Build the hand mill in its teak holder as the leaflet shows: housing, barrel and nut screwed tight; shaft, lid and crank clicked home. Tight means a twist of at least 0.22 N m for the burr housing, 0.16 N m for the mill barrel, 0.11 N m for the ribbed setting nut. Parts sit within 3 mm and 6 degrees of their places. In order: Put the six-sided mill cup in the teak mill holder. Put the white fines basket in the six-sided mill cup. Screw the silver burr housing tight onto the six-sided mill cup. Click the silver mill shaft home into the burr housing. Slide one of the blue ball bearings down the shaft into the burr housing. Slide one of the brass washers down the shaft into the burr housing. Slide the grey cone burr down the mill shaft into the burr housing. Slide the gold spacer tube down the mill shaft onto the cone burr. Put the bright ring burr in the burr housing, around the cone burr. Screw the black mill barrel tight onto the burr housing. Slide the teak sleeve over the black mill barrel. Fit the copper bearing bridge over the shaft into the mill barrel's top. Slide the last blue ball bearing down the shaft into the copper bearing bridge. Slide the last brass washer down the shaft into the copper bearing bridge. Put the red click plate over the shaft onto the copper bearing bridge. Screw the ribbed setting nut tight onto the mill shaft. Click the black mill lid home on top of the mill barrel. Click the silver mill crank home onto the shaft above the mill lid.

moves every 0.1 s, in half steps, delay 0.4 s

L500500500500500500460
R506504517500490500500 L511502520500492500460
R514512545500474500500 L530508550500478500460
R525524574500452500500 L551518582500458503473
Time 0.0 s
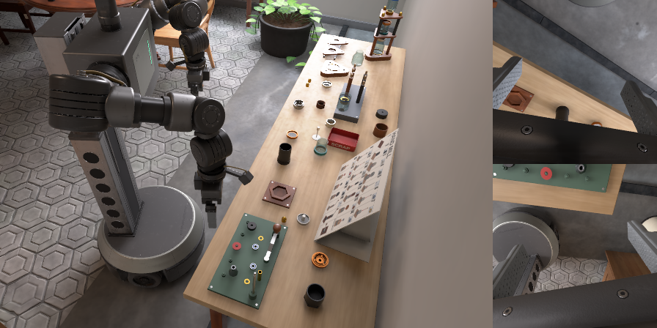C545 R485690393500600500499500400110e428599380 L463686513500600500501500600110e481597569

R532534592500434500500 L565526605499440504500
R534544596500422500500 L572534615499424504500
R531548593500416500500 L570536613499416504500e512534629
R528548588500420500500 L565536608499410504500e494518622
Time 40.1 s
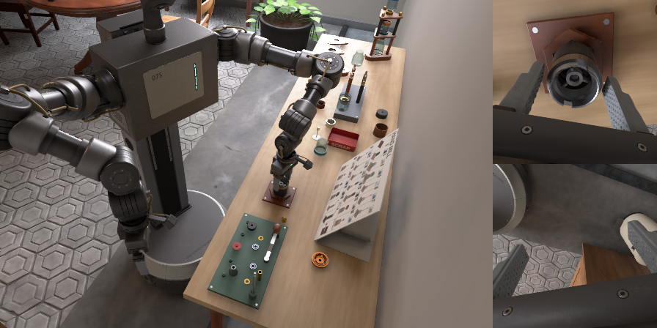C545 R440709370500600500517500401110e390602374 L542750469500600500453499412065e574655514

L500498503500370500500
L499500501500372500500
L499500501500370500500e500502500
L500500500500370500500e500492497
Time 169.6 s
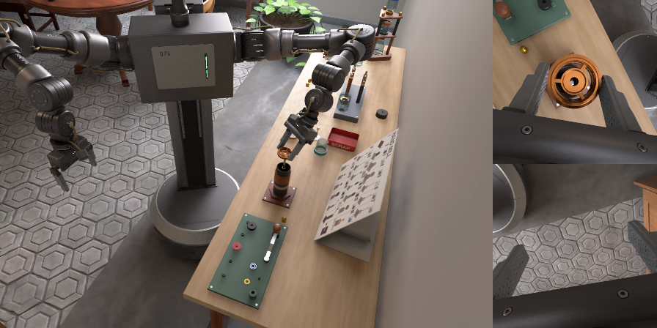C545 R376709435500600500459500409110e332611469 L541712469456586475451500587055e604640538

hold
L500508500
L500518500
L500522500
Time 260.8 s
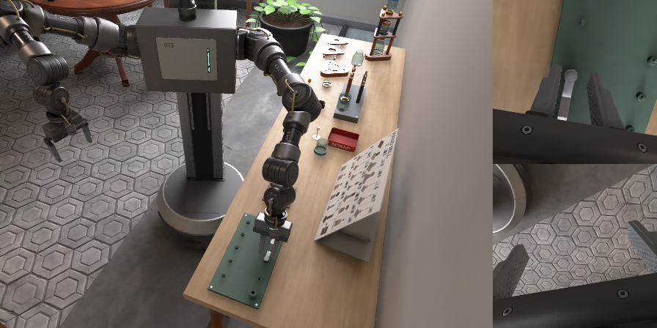C545 R361709466500600500443500418110e324611507 L524752395488594468406500535030e548659472

L501524499
L501548499501502499500
L501558499
L500546497
L501526499
hold
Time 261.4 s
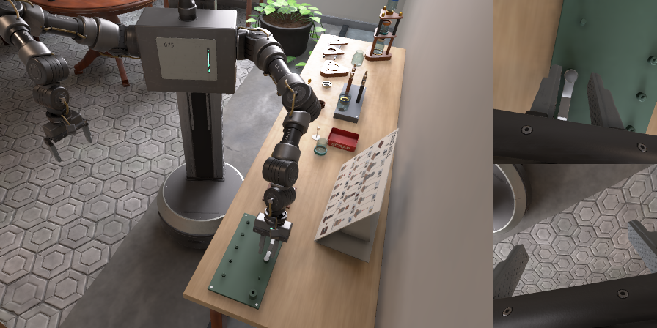C545 R361709466500600500443500418110e324611507 L524755395488594468406500535030e547663471

hold
L500498500500500500470
hold
L500500500
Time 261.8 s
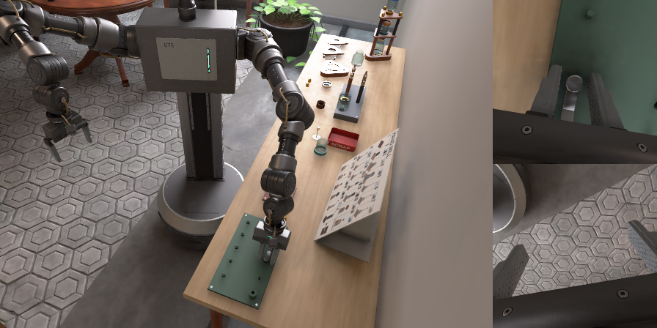C545 R361709466500600500443500418110e324611507 L524763394488594469407500536030e544667471

hold
hold
hold
L501474501
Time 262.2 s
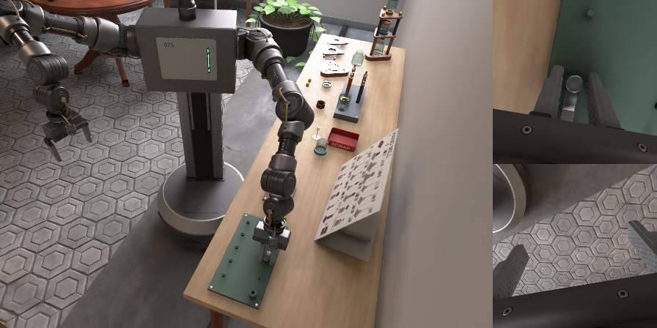C545 R361709466500600500443500418110e324611507 L524763394488594469407500536017e544667471

L497446506
L487418530500504500500
L474410559500508500500
L466406579500512500500e568410528
L460410588501516501500e559418531
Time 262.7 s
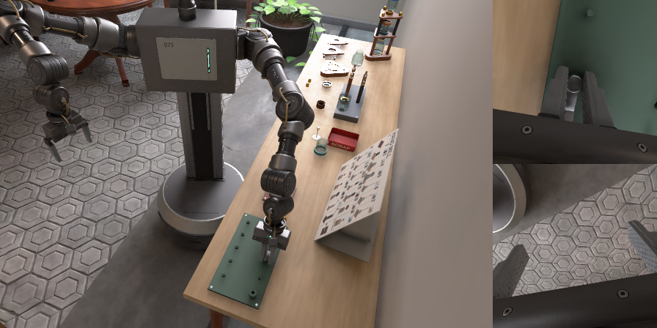C545 R361709466500600500443500418110e324611507 L525760395488594468407500536016e546664471

L459416595503518500500e548424531
L456418597501518501500e545432534
L454418599500518500500
L456422600503516500500
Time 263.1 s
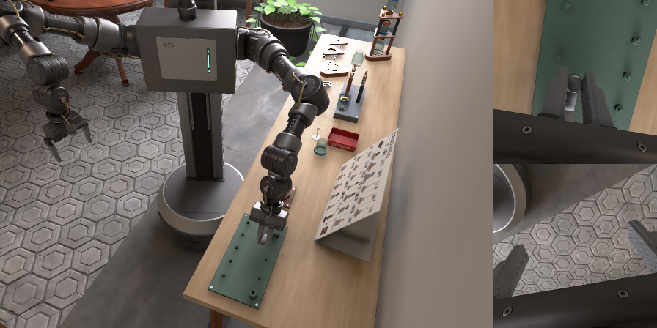C545 R361709466500600500443500418110e324611507 L519743406486594468409501541016e558647476

L457424596503514500500
L460432588503512500500
L467444572
L474458556
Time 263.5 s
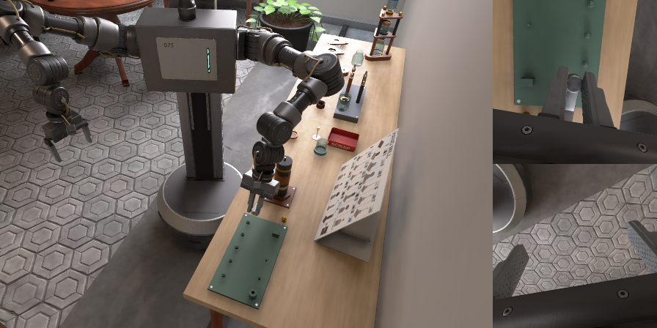C545 R361709466500600500443500418110e324611507 L510727425482594470414501552016e566635483

L484476532
hold
L499500501500502500500
L501500499
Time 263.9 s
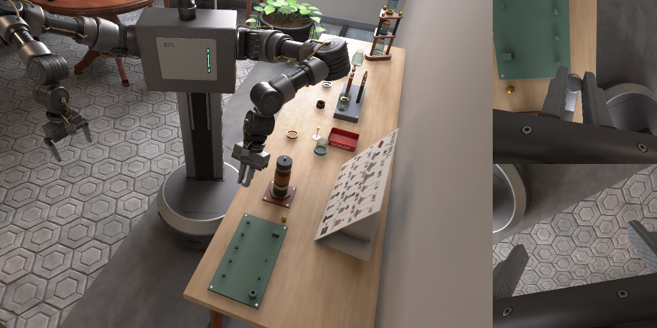C545 R361709466500600500443500418110e324611507 L503714441481594472418500557016e568627487

hold
hold
hold
B499500501
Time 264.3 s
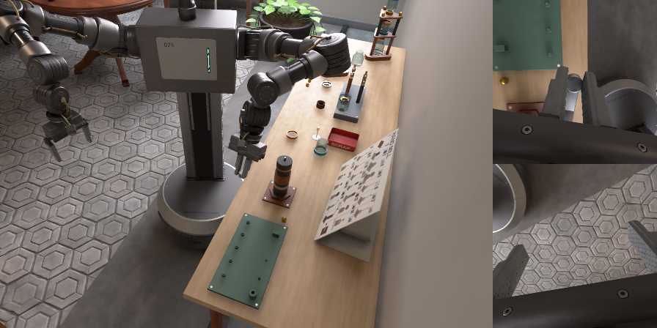C545 R361709466500600500443500418110e324611507 L502712443481594472418500558016e568626487

B490500510
B475499526
R503496506 B460498542
R506492511 L507494513 B452498550
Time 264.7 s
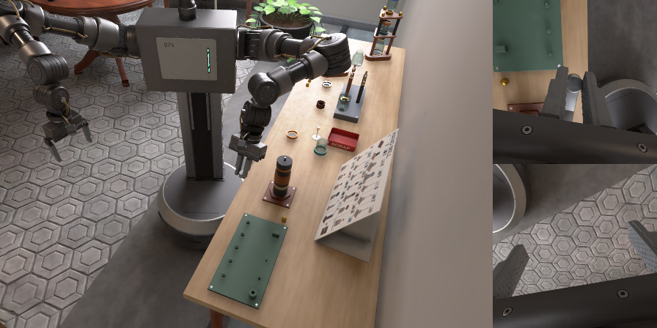C545 R361709466500600500443500418110e324611507 L502712443480594472418500558016e568626487

R506492509 L506494511 B452498547
B464499536
R496506493 B481500519
L493506487
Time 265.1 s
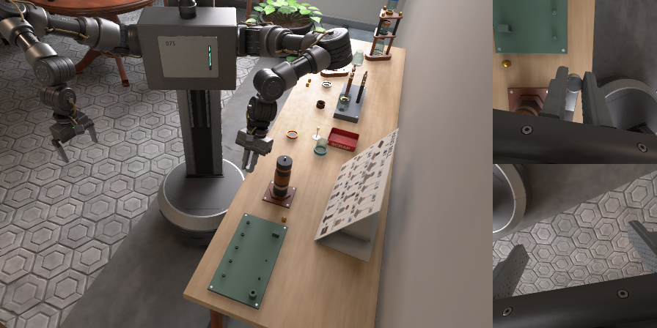C545 R370709469500600500450500413110e331611508 L513713458483594471414500551016e576626514

R496508490
hold
hold
hold
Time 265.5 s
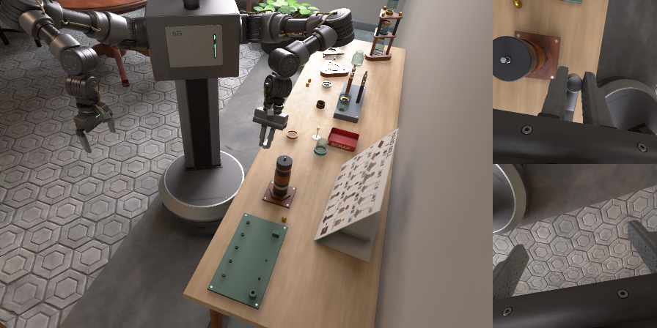C545 R380708477500600499458499409110e336611510 L523711479485594468410500543016e580626532

hold
hold
L517490489500498500500
L537480483500496500500
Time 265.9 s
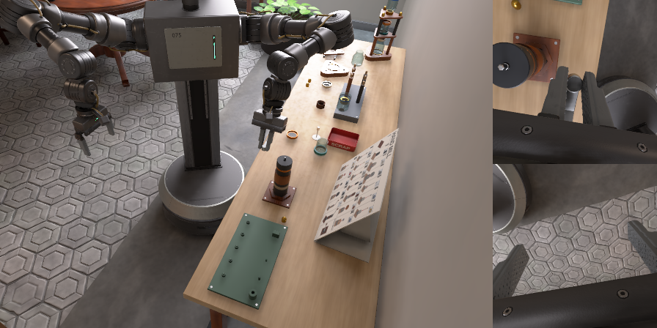C545 R380709476500600500458500409110e336611510 L522712478485594469410500543016e580626532

L562480469500494500500
L576492463500492500500
L575508462500492500500
L559518469500494500500
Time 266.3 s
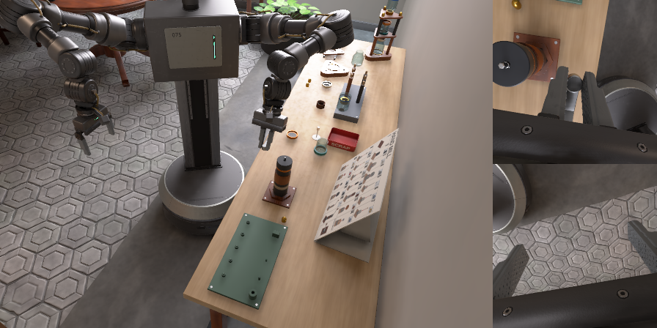C545 R380709475500600500458500409110e336611510 L524711476486594469409500542016e581626533

L533518482501496499500
L513510493
L500504500
hold
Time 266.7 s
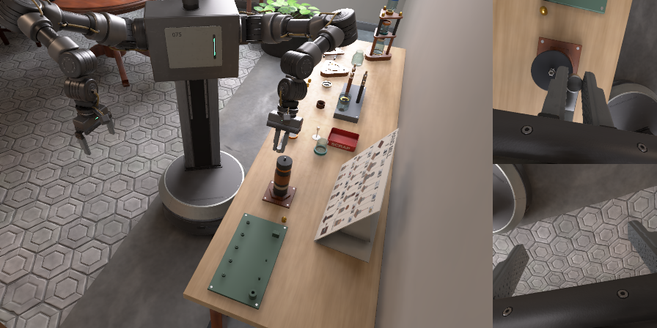C545 R380709476500600500458500409110e336611510 L538710470487594468408500538016e586628537

hold
hold
L501502501
L500506503499498501500
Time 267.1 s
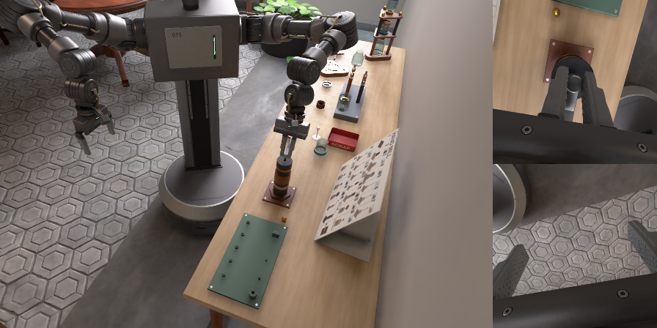C545 R380709476500600500458500409110e336611510 L541712468488594469407500537016e586629536

L500512503
L500514500
L500516500
L500516500
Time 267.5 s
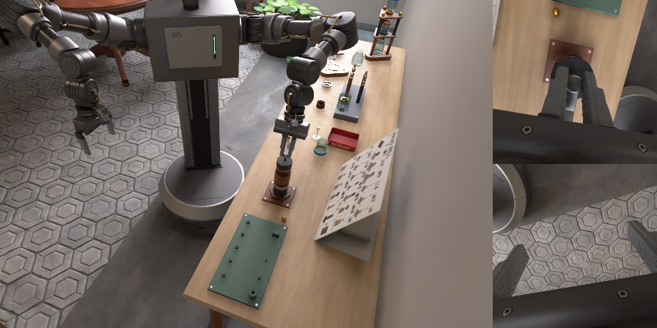C545 R380709476500600500458500409110e336611510 L541713468488594469407500537016e586630536

hold
L500504500
hold
hold
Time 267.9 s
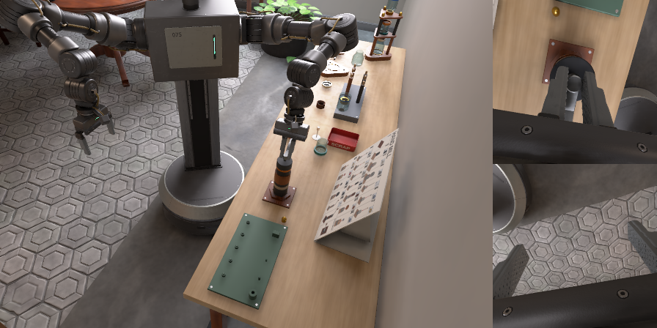C545 R380709476500600500458500409110e336611510 L541716468487594468407500536016e586632536

L500506500
L500512500
L501518501
L501524501e497506494
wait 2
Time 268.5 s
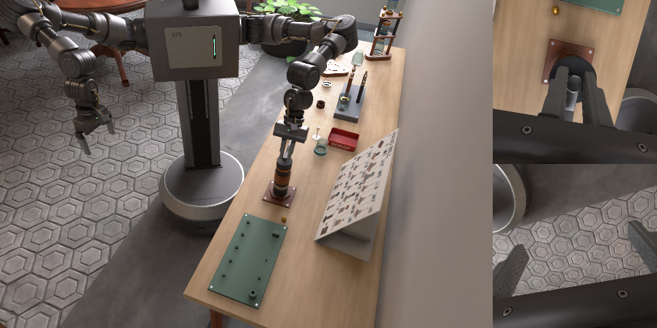C545 R380709476500600500458500409110e336611510 L541717468487594468407500536016e586632536

L500512500
L501504501
L500502500
L500502500503500500516
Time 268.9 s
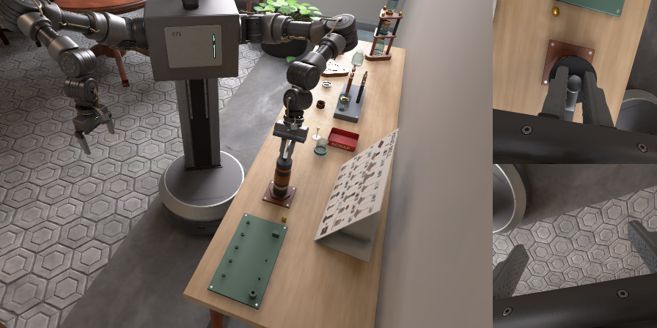C545 R380709476500600500458500409110e336611510 L541717468488593467407500536016e586632536

hold
hold
hold
L500496500
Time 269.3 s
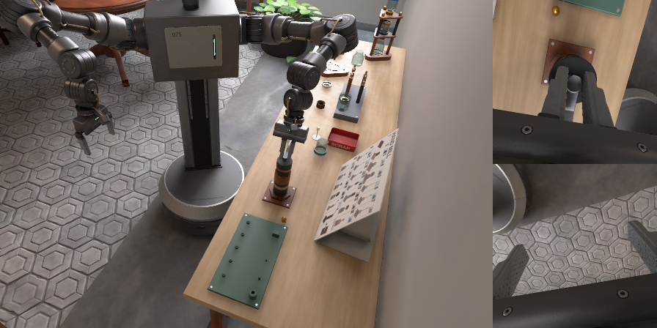C545 R380709476500600500458500409110e336611510 L541717468488594468407500536016e586631536

L500480500
L500464497
L500466497
L499482499
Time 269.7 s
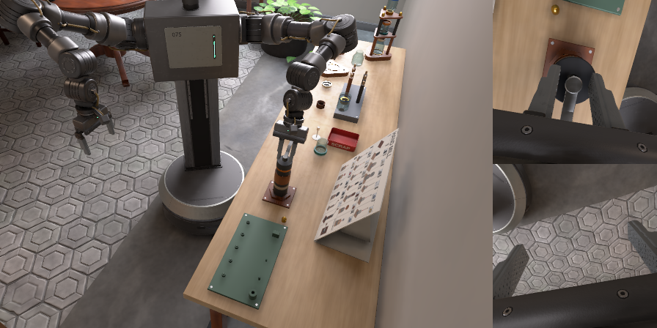C545 R380709476500600500458500409110e336611510 L541717468488594468407500536032e586631536

L500494500
hold
hold
hold
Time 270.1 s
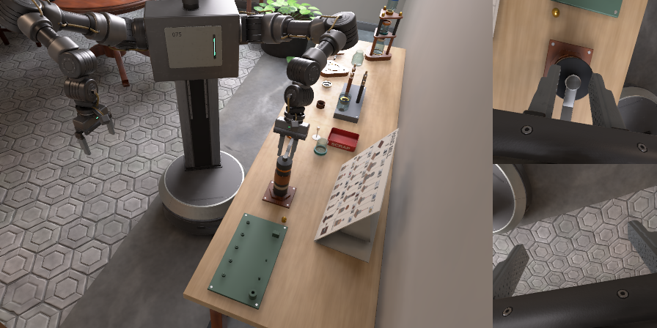C545 R380709476500600500458500409110e336611510 L541712468488594468407500536032e586629536

L500468500
L504438504
L527424524
L555440550
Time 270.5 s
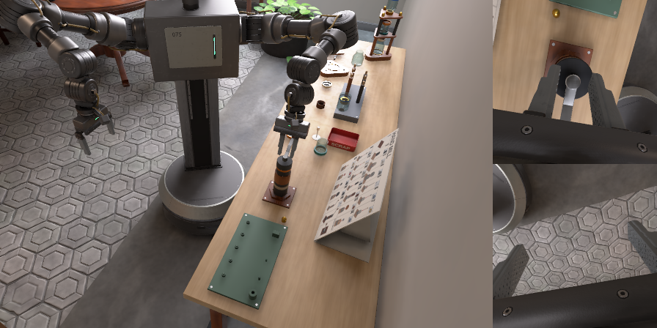C545 R380709476500600500458500409110e336611510 L541711468488594468407500536032e586628536

L580460570e558488589
L590478577e562502599
L595492581e562518602
L592500578500500500540e558532601
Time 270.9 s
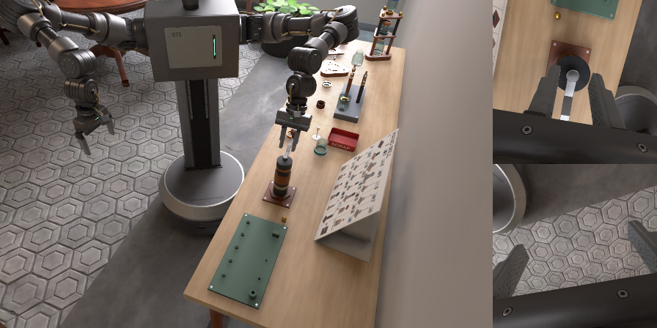C545 R379709475500600500458500409110e336611510 L544701471488594468407500536032e589623544

L585512574500500500540e549540592
L573524565500500500540e538544578
L555536550501500499529e525538554
L534540528e517530534
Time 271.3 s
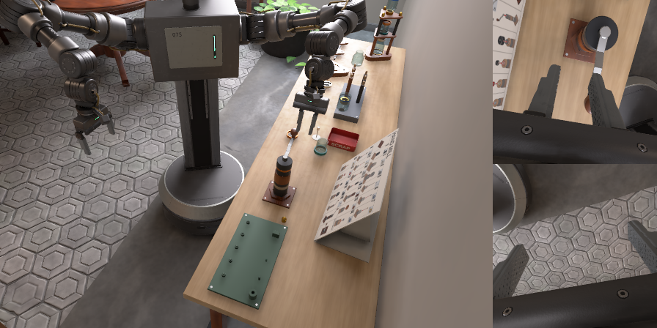C545 R380709476500600500458500409110e336611510 L561696486487594468407500536032e601626564

L516528513
hold
hold
hold
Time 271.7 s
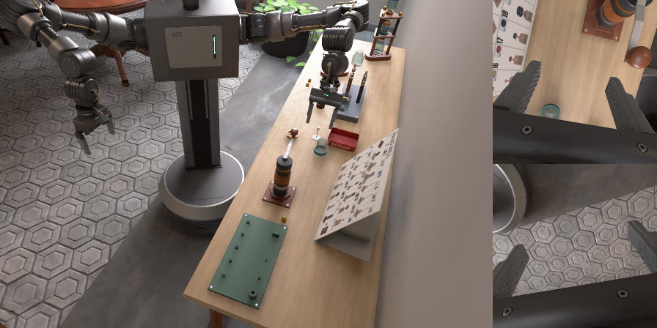C545 R380709476500600500458500409110e336611510 L574701498487594468407500536080e607634577

L500500500
hold
hold
hold
